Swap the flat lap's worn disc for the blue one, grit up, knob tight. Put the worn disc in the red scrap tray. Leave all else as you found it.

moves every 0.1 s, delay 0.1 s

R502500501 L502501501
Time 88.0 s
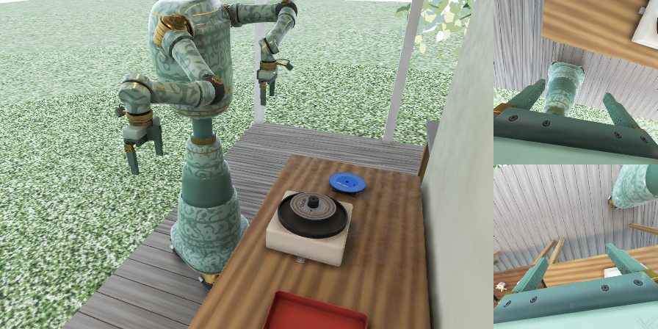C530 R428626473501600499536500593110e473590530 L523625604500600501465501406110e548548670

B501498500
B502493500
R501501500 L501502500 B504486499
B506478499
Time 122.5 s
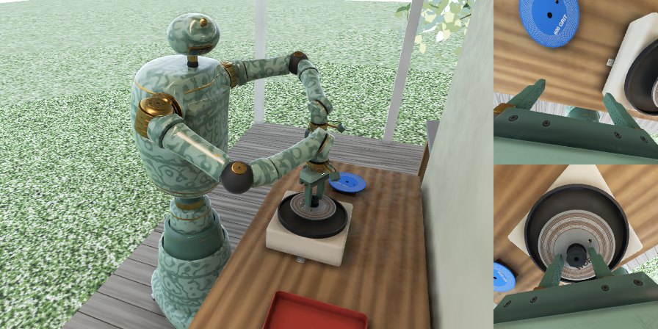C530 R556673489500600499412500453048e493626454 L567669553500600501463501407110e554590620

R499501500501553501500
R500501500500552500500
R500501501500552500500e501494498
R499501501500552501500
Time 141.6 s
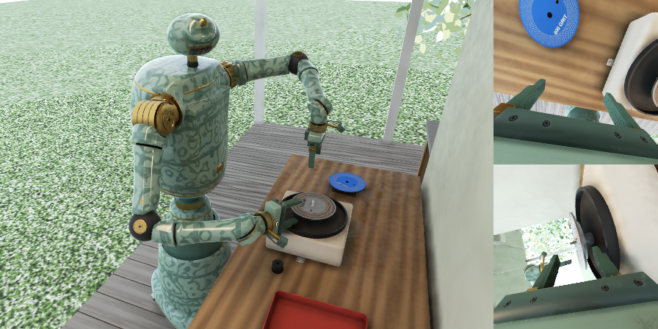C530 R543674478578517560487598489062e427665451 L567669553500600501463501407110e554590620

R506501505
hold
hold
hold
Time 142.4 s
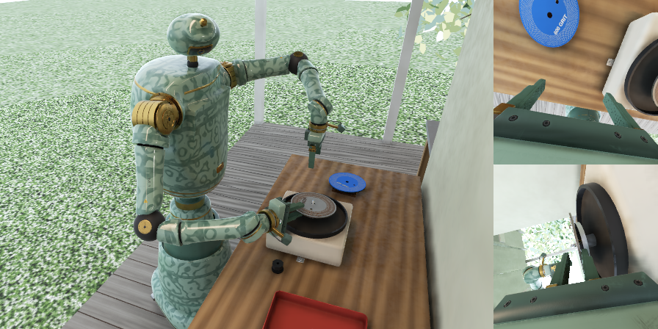C530 R545674480578517560486598489004e429665451 L567669553500600501463501407110e554590620

hold
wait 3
R500497500
R500492500
R499485499
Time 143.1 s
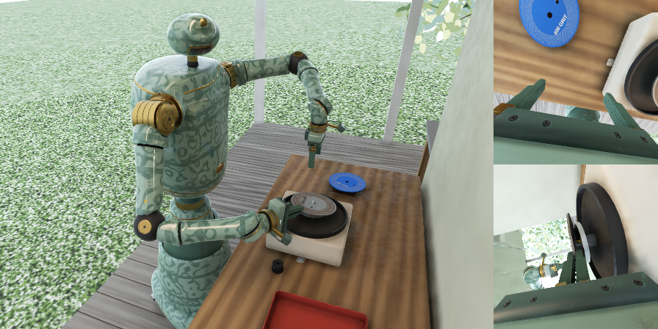C530 R545673480578518560486598489003e429665450 L567669553500600501463501407110e554590620

R499482496501501500500
R498484483500505502500
R497489468500509504500
R496495455500513506500
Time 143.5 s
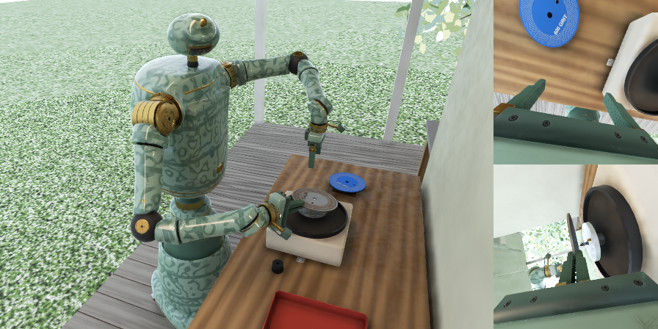C530 R544666474580521556482598489003e427660444 L568669553500600501463501407110e554590620

R496499448499515507500
R495499446499516507500
R495499445499516507500
R495499445499516508500
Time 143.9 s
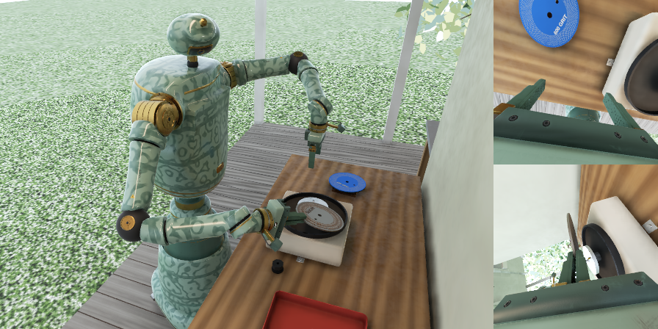C530 R542665452588530536470595493003e421651436 L567669553500600501463501407110e554591620

R494499445499516508500
R494500445499516508500
R494502446499516508500
R494507446499516508500
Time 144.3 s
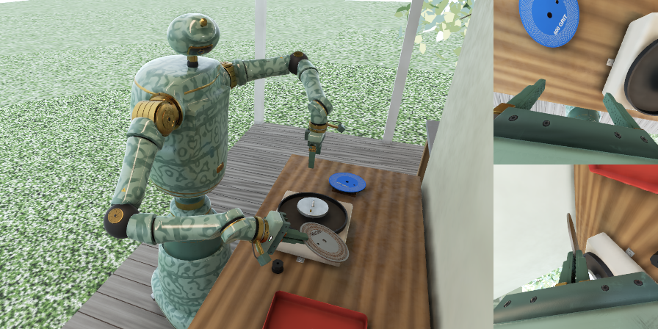C530 R540665427590542514457590500003e418642430 L567669553500600501463501407110e554590620

R494511447499515507500
R493515448499515507500
R493516449498516507500
R493517449498516508500
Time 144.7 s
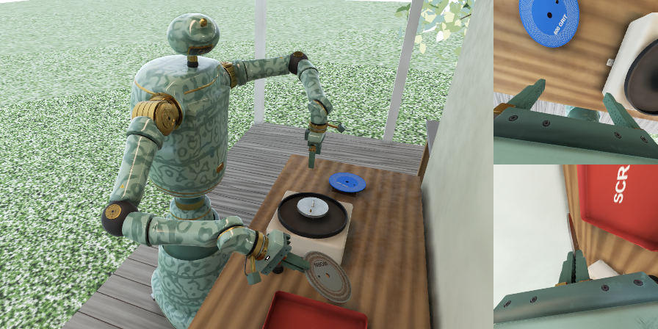C530 R537669404585553492448585510003e421640428 L567669553500600501463501407110e554590620

R493516452499515508500
R494513461499512506500
R496510473499509504500
R498506487e507505502
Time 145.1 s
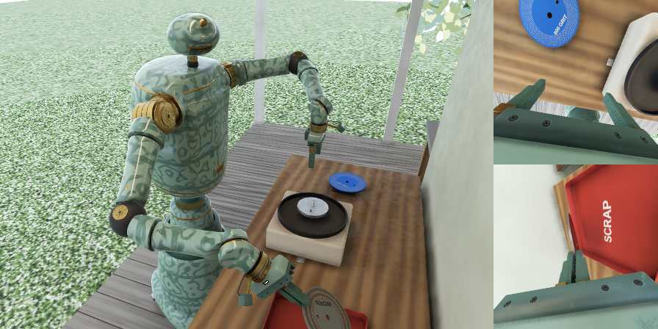C530 R534675385575561475443579520003e426641428 L568669553500600501463501407110e554590620

R499502497
hold
hold
hold
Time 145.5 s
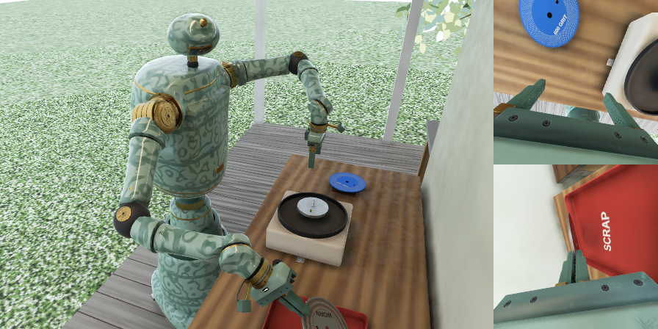C530 R533676383574562473442579521003e427642428 L567669553500600501463501407110e554591620

hold
hold
R501500501
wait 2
R499500500
hold
R499505500
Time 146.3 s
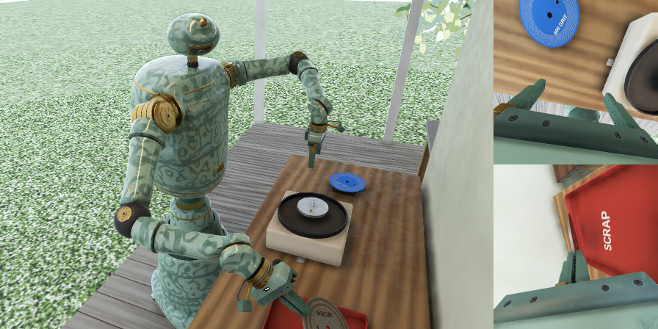C530 R534676383574562473442579521003e427642428 L567669553500600501463501407110e554591620

R500513500
R500521501
R500525501
R499523501
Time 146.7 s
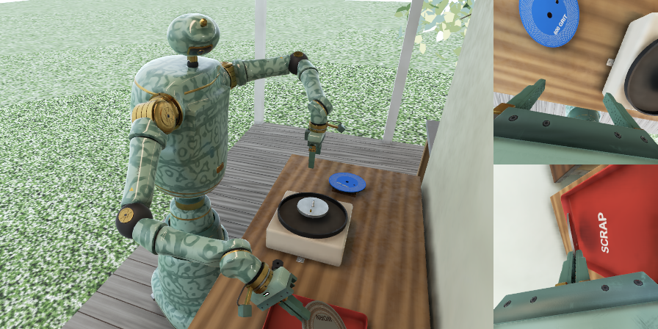C530 R534682383574562473442579521003e428645430 L567669553500600501463501407110e554591620

R499515500
R501507500
R504504499
R507505498500500502540
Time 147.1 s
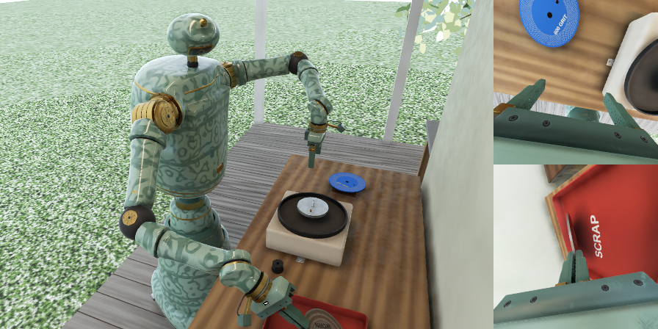C530 R534687383575560473443580521003e430646431 L567669553500600501463501407110e554591620

R507507497500500502540
R505511498500500501540
R502512499500501500518
R499516501
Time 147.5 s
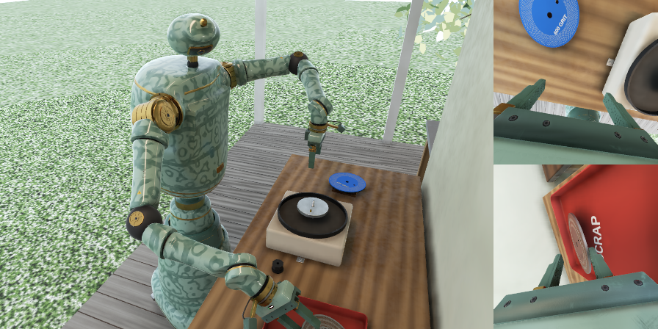C530 R537691382574562473442579521058e433648432 L568669553500600501463501407110e554591620

R499518501500500500500
R498518500
R498516500
R497512502
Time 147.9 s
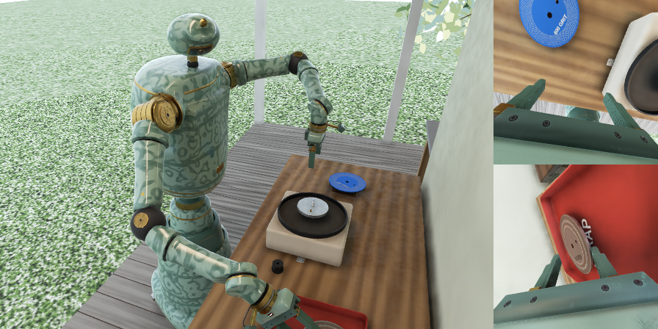C530 R536698382574562473442579521058e435650434 L567669553500600501463501407110e554591620

R495505502
R492501503
R488501504
R487497505
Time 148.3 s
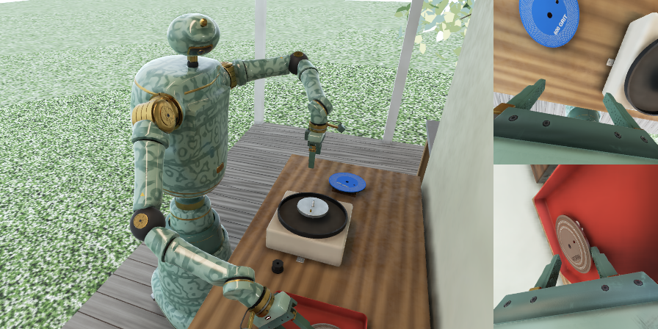C530 R534700383574562473442579521058e431650434 L568669553500600501463501407110e554591620

R488491504
R491481503
R494470502e486490494
R497467501
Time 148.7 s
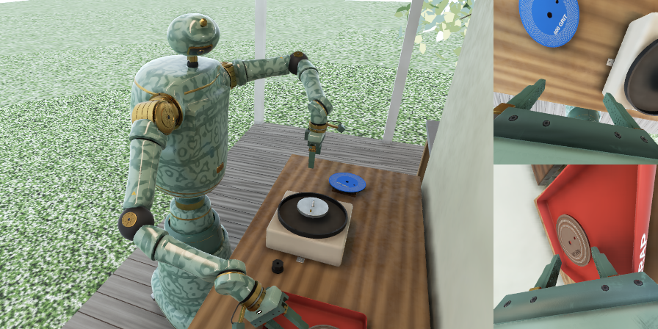C530 R529694385574562473442579521058e425647432 L567669553500600501463501407110e554591620

R498473501
R499485501
hold
R500499500
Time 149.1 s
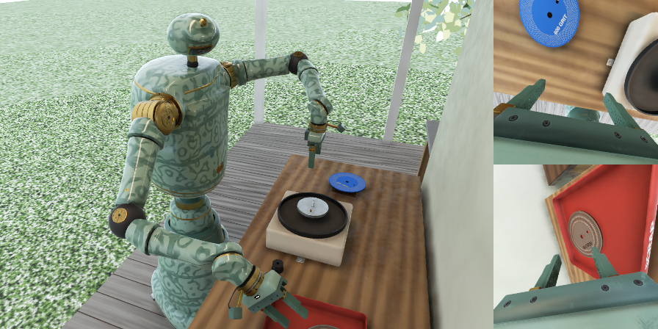C530 R529684385574562473442579521058e422644430 L567669553500600501463501407110e554591620

hold
hold
R499500508501500503504
R498499518502499507500
R498497530503498511500
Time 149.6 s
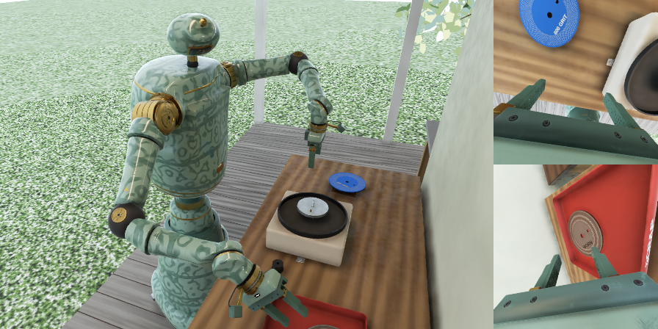C530 R529684387572564474439577522062e422643430 L567669553500600501463501407110e554590620

R498496539504497515500
R498495544505497517500
R497495544505497517500
R496497544505497517500
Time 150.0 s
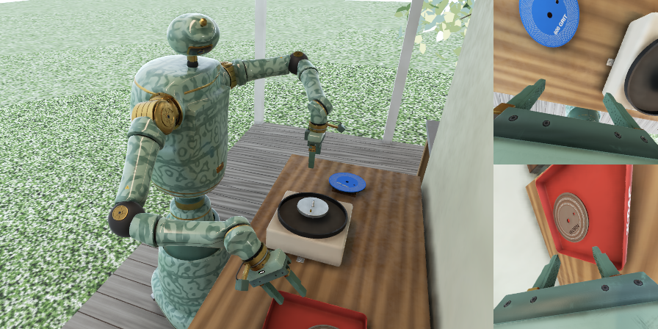C530 R528682404557580480424560523062e426640427 L567669553500600501463501407110e554590620

R496500544505497517500
R497506543505497517500e526506503
R497513543506497517500
R497518542505497518500
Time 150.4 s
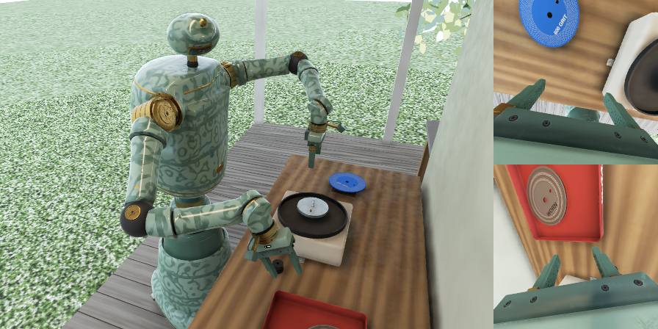C530 R526683422536593488411538524062e436642428 L567669553500600501463501407110e554591620

R496519542505497518500
R496519542505497517500
R496518540505497516500
R496514532504498513500
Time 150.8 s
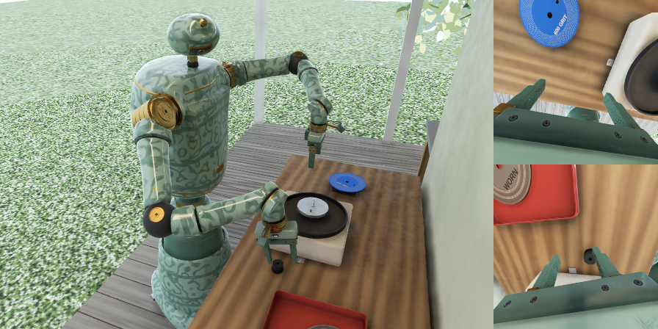C530 R525691440512599496403512522062e449645432 L567669553500600501463501407110e554591620

R497510523503499509500
R499505512502499505500
hold
hold
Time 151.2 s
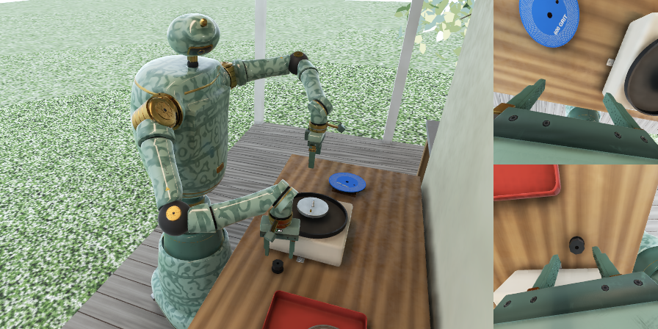C530 R524694448500600500402500521062e453645434 L567669553500600501463501407110e554591620

hold
R499501500
hold
L497502499499499500500
L492504494497498503500
L486506487495496506500
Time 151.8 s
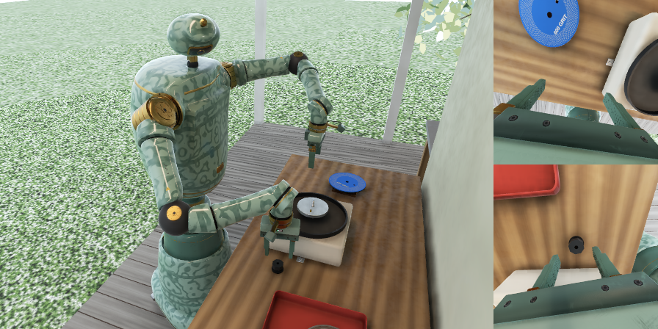C530 R524694448500600500402500521062e453645434 L567669553499600500464499407110e554592620

L478507480492492510500
L471508474489489514500
L465507469487486517500
L460503464485483521500e500526500
